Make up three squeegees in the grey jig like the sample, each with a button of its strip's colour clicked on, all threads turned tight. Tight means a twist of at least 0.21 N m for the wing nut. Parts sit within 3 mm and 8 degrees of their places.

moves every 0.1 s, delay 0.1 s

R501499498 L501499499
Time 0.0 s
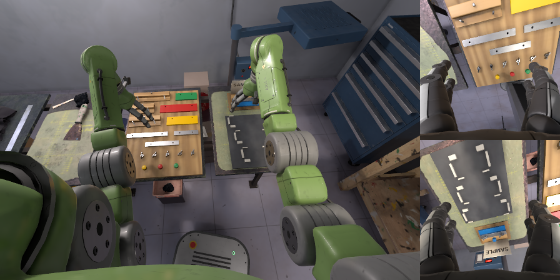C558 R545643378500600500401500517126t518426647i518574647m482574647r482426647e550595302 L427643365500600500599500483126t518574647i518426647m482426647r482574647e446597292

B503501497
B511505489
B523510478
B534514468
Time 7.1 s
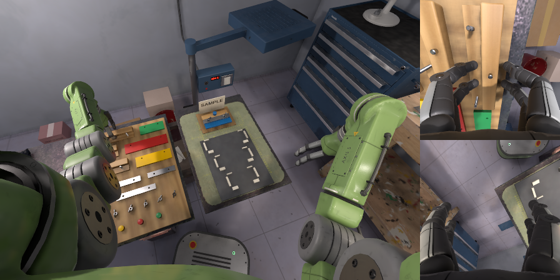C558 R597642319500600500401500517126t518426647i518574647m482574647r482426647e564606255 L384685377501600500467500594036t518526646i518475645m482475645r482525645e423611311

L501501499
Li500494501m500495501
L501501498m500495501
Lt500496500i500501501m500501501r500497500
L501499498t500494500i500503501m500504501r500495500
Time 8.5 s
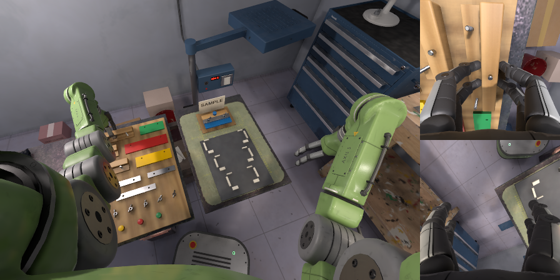C558 R597642319500600500401500517126t518426647i518574647m482574647r482426647e563606255 L384685377500600500467500594026t518520647i518478646m482478647r482520647e423611311

L501487498i500539479m500539478
L503476498
L511467498
L523465497
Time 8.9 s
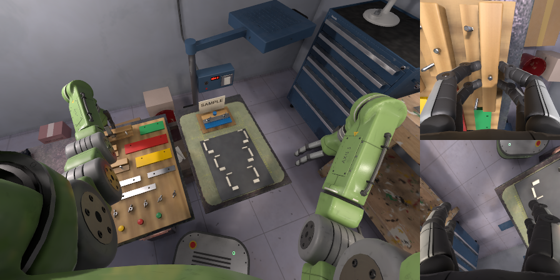C558 R597642319500600500401500517126t518426647i518574647m482574647r482426647e564605254 L385681377500600500467500594023t518519646i518480646m482480646r482519646e424612310

L538473495
Re500499501 L549485494e526520490
L555493494
L556495494
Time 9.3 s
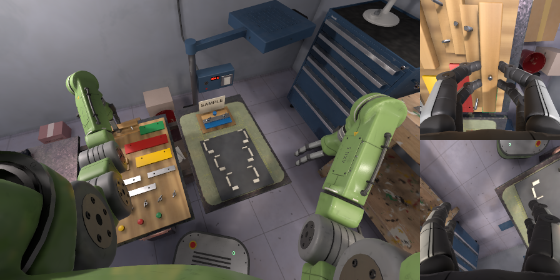C558 R597642319500600500401500517126t518426647i518574647m482574647r482426647e564605255 L398670376500600501467499594023t518519646i518480646m482480646r482519646e432618306

L556496494
L556496493
L556496493
L557497494
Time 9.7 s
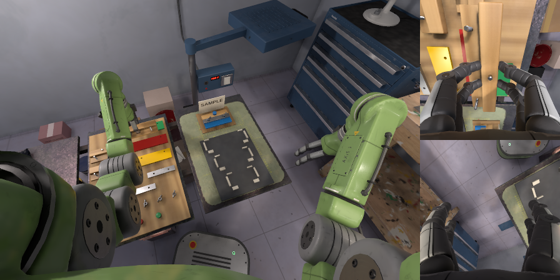C558 R597642319500600500401500517126t518426647i518574647m482574647r482426647e563605255 L420669373500600501467499594023t518519646i518480646m482480646r482519646e442623301

L556498494
L556498494
Re500499501 L556498494500501499500e521505495
L555499494
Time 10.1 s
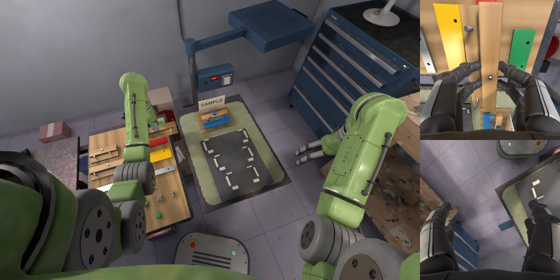C558 R597642319500600500401500517126t518426647i518574647m482574647r482426647e563605255 L444668371500600501467499594023t518519646i518480646m482480646r482519646e452625297

L554500494
L554501493
L554501494
L555502494
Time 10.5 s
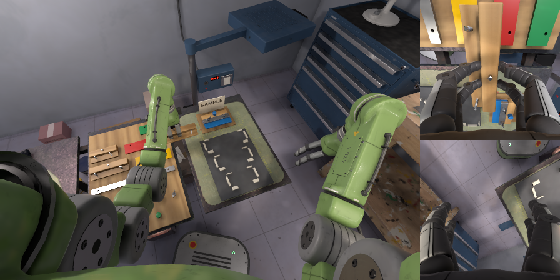C558 R597642319500600500401500517126t518426647i518574647m482574647r482426647e563605255 L466668369500600501468499595023t518519646i518480646m482480646r482519646e460627294

L554503494
L554504493
L554504493
L553504494
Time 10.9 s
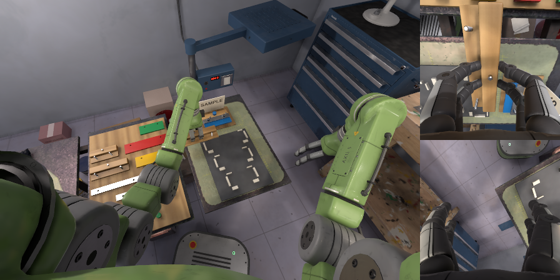C558 R597642319500600500401500517126t518426647i518574647m482574647r482426647e563605255 L489670367500600500468500595023t518519646i518480646m482480646r482519646e468626294

L549504494
L543503495
L533503496
L525502497
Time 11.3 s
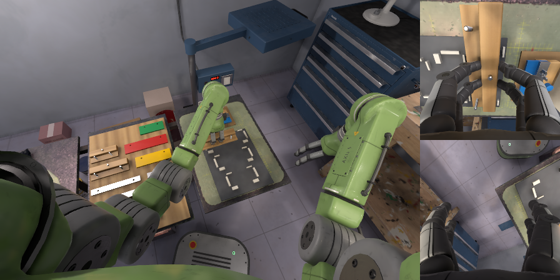C558 R597642319500600500401500517126t518426647i518574647m482574647r482426647e563605255 L510672364500600500468500595023t518519646i518480646m482480646r482519646e476624296

L516501497
L509499498
L503499499
hold
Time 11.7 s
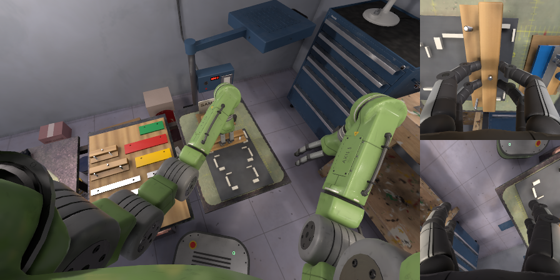C558 R597642319500600500401500517126t518426647i518574647m482574647r482426647e563605255 L518673364500600500468500595023t518519646i518480646m482480646r482519646e480623297

hold
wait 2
L498499499
L497500499
hold
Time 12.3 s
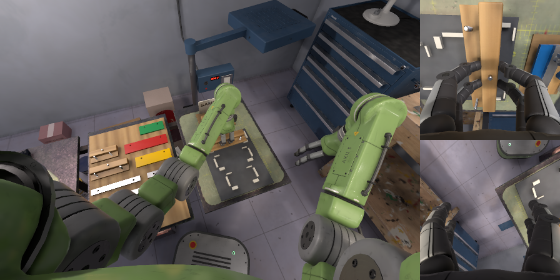C558 R597642319500600500401500517126t518426647i518574647m482574647r482426647e563605255 L518673364500600500468500595023t518519646i518480646m482480646r482519646e480623297

hold
hold
L501502504502501500500
L504507509504501500500
L506511514505500500500
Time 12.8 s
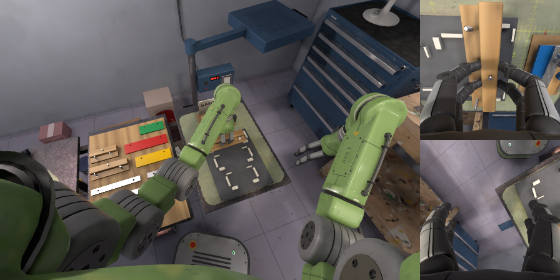C558 R597642319500600500401500517126t518426647i518574647m482574647r482426647e563605255 L518674365500600501468499595023t518519646i518480646m482480646r482519646e480623297

L507512517506500500500
L506511515506500500500
L504509511505501500500
L502508506
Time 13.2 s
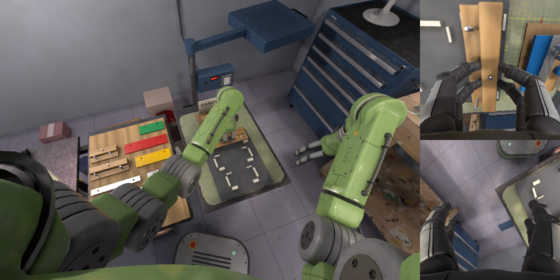C558 R597642319500600500401500517126t518426647i518574647m482574647r482426647e563605254 L520679371500600508469492595023t518519646i518480646m482480646r482519646e482623299

L500507501
L498505498
L496502498500499501500
L497501499500499502500
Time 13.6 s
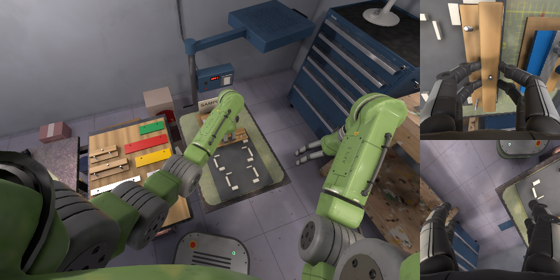C558 R597642319500600500401500517126t518426647i518574647m482574647r482426647e563605254 L521683373500599511469490595023t518519646i518480646m482480646r482519646e482623299

L499501498499500502500
L500501497
L499501497498500500500
L499501498496500499500
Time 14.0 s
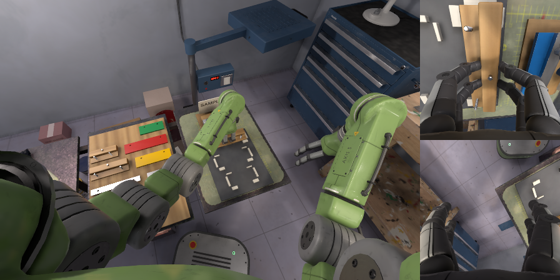C558 R597642319500600500401500517126t518426647i518574647m482574647r482426647e563605254 L521683372497600510469490595023t518519646i518480646m482480646r482519646e483622299

L498502499495500498500
L498503500494500498500
L499503500494500498500
L499502500
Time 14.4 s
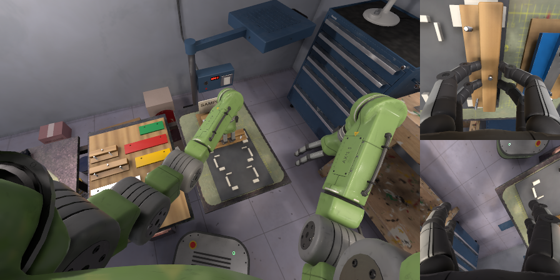C558 R597642319500600500401500517126t518426647i518574647m482574647r482426647e563605254 L521685372499600503469497595023t518519646i518480646m482480646r482519646e483620302

hold
L499499500
hold
hold
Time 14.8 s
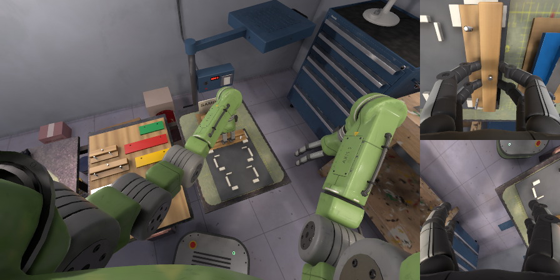C558 R597642319500600500401500517126t518426647i518574647m482574647r482426647e563605254 L521685373500600500469500595023t519519646i518480646m482480646r482519646e484619305

hold
L499499499500500500500t500485494i500521492m500521492r500479491
Lt500499500i500501500m500501500r500499500
Lt500501500i500499500m500499500r500501500
L500498499t500501500i500499500m500499500r500501500
Lt500501500i500499500m500499500r500501500
L499498499t500502500i500498500m500498500r500502500
L499496499t500509500i500492500m500492500r500508500
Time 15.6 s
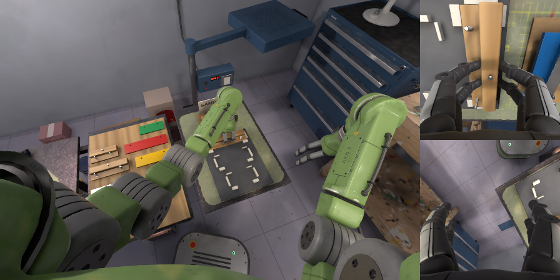C558 R597642319500600500401500517126t518426647i518574647m482574647r482426647e563605255 L521685373500600500469500595029t519522647i518477647m482477647r482522646e484618305

L499493499t500514500i500487500m500487500r500513500
L499485499t500512500m500488500r500512500
L496476498i500493500
L484470495
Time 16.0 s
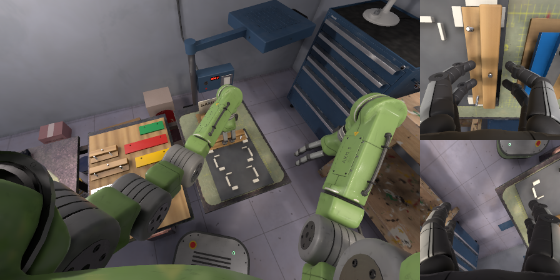C558 R597642319500600500401500517126t518426647i518574647m482574647r482426647e563605254 L521682373500600500469500595052t519535647i518466647m482466647r482533647e484618305

L470470490
L456479486r500501500e478515485
L447489484
L443496483
